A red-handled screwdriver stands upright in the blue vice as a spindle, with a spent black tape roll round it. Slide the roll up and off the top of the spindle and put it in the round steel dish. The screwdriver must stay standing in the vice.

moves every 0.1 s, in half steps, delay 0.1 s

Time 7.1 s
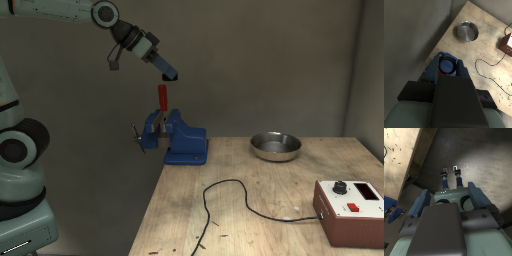C522 R411530320500600500422500438094e342496336 L487540457567571521529500404044e375491419

L627526486501482498500
L627534486501482498500
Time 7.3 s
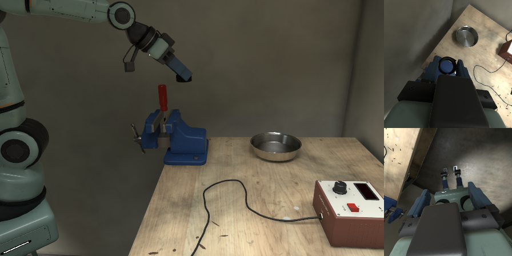C522 R411530319500600500422500438094e342496336 L497541455566571524534501406044e386489417

L625542485501484498500
L621552486501484498500
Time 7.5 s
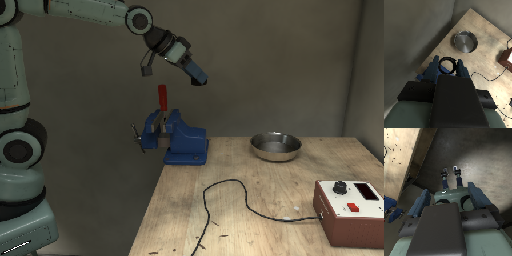C522 R411530319500600500422500438094e342496336 L508544454565571528539501408044e396490416

L616560486501486498500
L612568487501486498500
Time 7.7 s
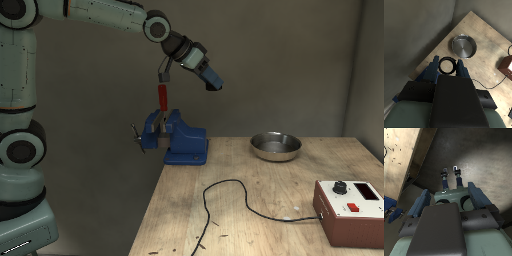C522 R411530319500600500422500438094e342496336 L518548453563571531543501410044e407491416

L609574488499486497500
L605578489499486497500
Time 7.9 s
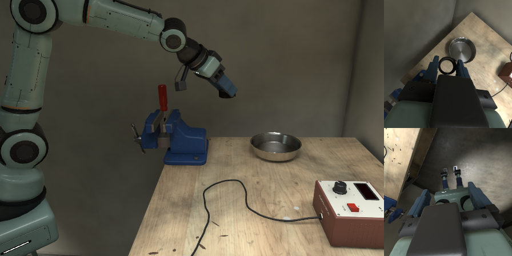C522 R411530319500600500422500438094e342496336 L527554452562571533546501411044e417494419

L605578489501486498500
L604580486501488498500
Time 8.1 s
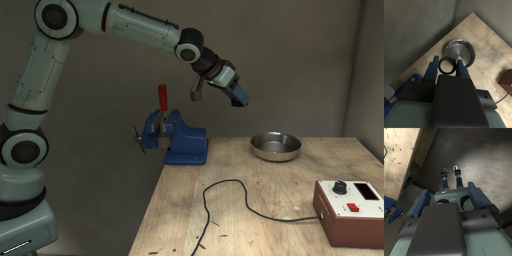C522 R411530319500600500422500438094e342496336 L536561451561571535550500414044e426498424

L604580486501486498500
L604580486501486498500
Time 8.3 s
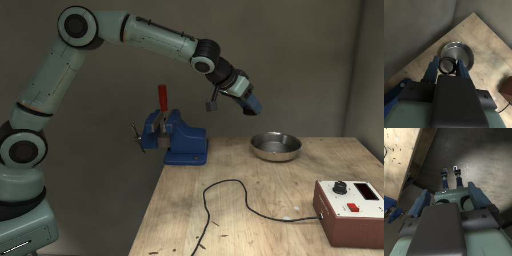C522 R411530320500600500422500438094e342496336 L545568450559571538553500415044e435505429

L599576487503488499500
L582564489503490499500
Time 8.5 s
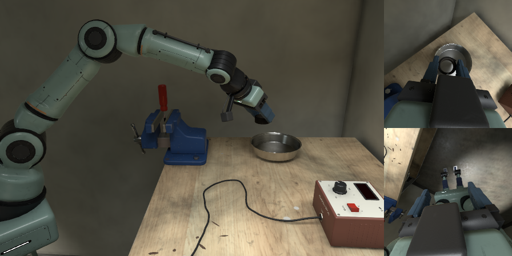C522 R411530319500600500422500438094e342496336 L553574449558571540557500418044e444513432

L558546490503494499500
L534526492
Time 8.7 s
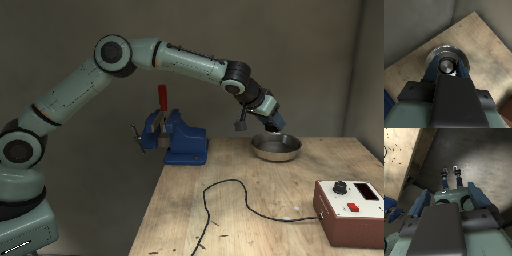C522 R411530320500600500422500438094e342496336 L560580448557571542559500420044e452522432

L518512496
L509506499500498500500
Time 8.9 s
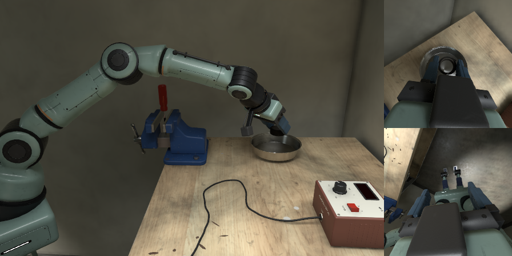C522 R411530319500600500422500438094e342496336 L563582448556571543560500420044e456527431

hold
hold
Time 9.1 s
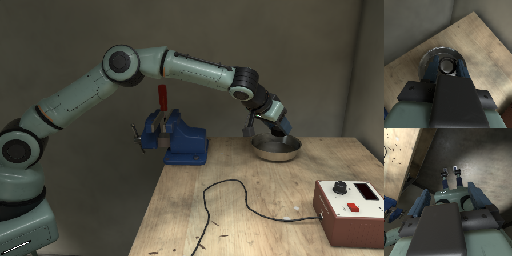C522 R411530319500600500422500438094e342496336 L563582447556571543561500420044e457528430

hold
hold
L491518501
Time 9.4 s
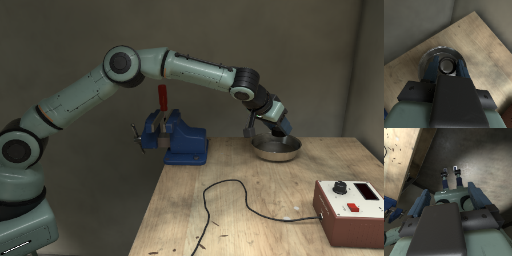C522 R411530319500600500422500438094e342496336 L563583447556571543561500421044e457529430

L484538503
L484556503
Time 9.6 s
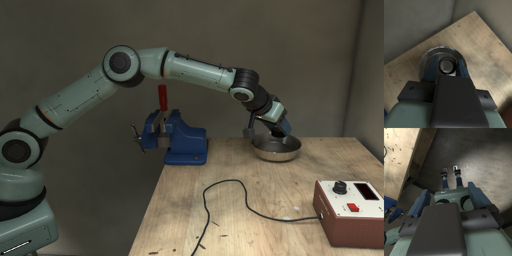C522 R411530319500600500422500438094e342496336 L563584447556571543561500421044e457529430

L489560503
L496554501
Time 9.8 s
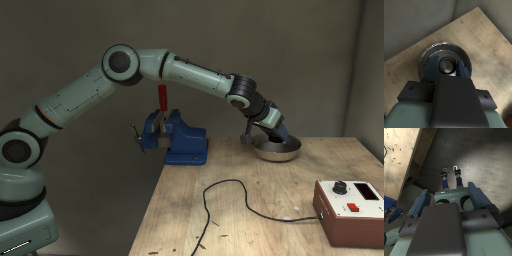C522 R411530319500600500422500438094e342496336 L561588448556571543561500421044e456528431

L498542499
L500524500
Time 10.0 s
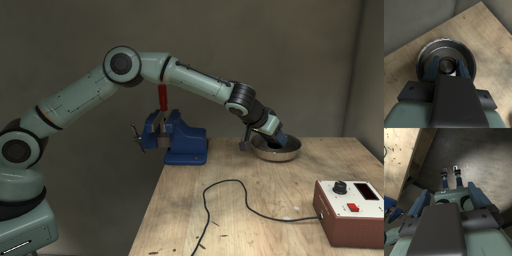C522 R411530319500600500422500438094e342496336 L561593448556571543561500421044e457529431

L500512500500500500516
hold
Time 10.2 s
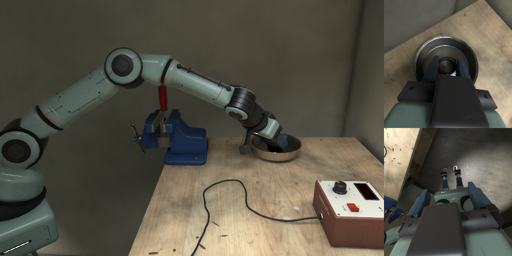C522 R411530319500600500422500438094e342496336 L561595448556571543561500421047e458530431

hold
hold
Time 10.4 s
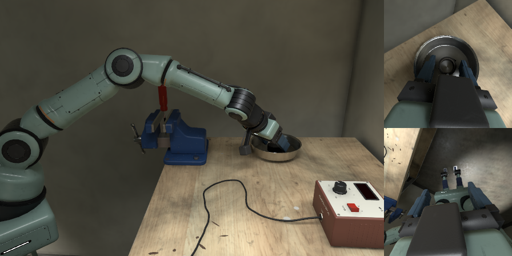C522 R411530319500600500422500438094e342496336 L561595448556571543561500421060e458530431

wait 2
L498480499
L497456497
L492430493
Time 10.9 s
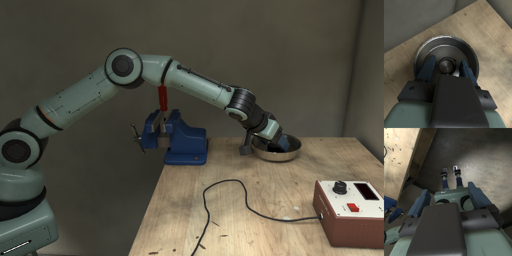C522 R411530319500600500422500438094e342496336 L561595448556571543561500421060e458530431

L485416489
L473406480
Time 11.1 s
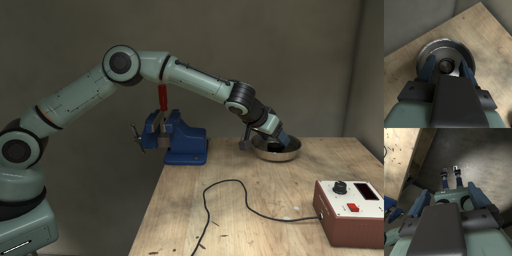C522 R411530320500600500422500438094e342496336 L561590447556571543561500421060e456527430

L465402473
L463414471
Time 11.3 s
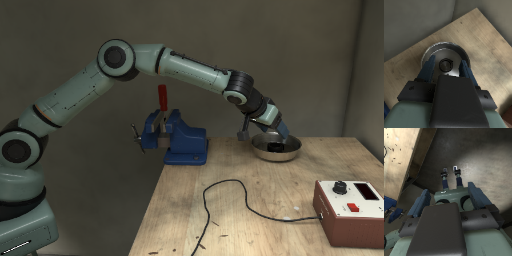C522 R411530319500600500422500438094e342496336 L559582446556571543561500421060e454523430

L468434477
L480462485500500500500
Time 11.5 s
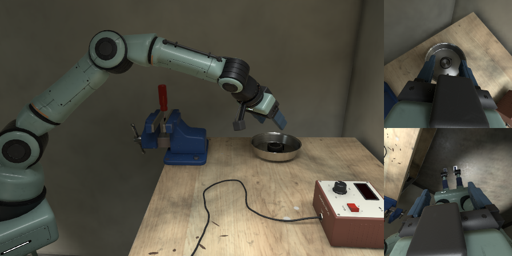C522 R411530319500600500422500438094e342496336 L556574444556571543561500421060e450518428

hold
hold
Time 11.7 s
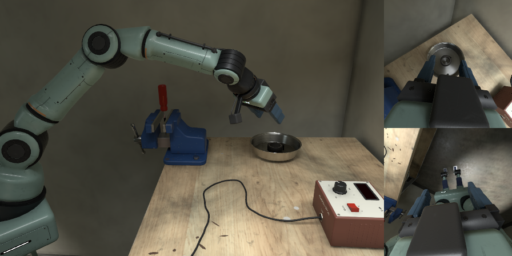C522 R411530319500600500422500438094e342496336 L553570442556570543561500421060e447515428

hold
hold
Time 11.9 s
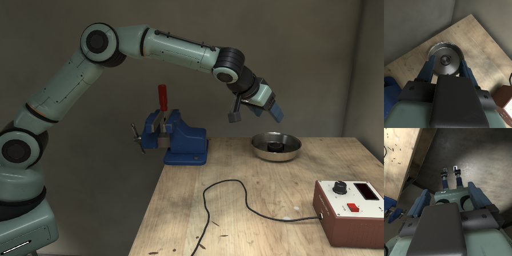C522 R411530320500600500422500438094e342496336 L553569442556571543561500421060e447515428

hold
hold
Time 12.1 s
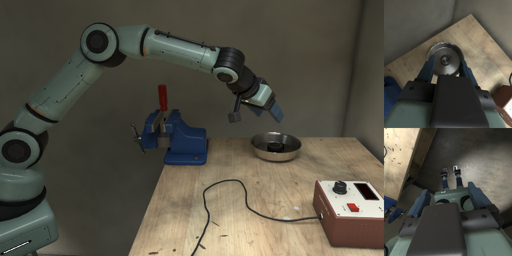C522 R411530319500600500422500438094e342496336 L553569442556571543561500421060e447515428

hold
hold
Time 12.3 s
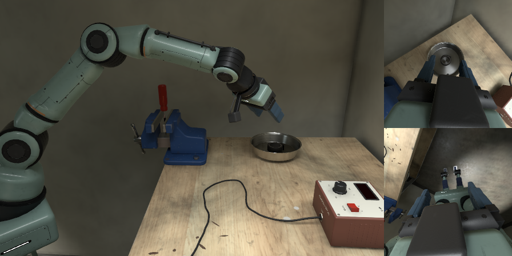C522 R411530319500600500422500438094e342496336 L553569442556571543561500421060e447515428

hold
hold
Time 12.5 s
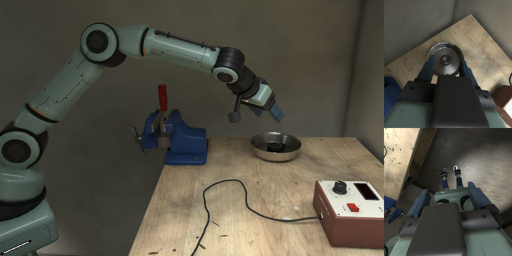C522 R411530319500600500422500438094e342496336 L553569442556571543561500421060e447515428

done
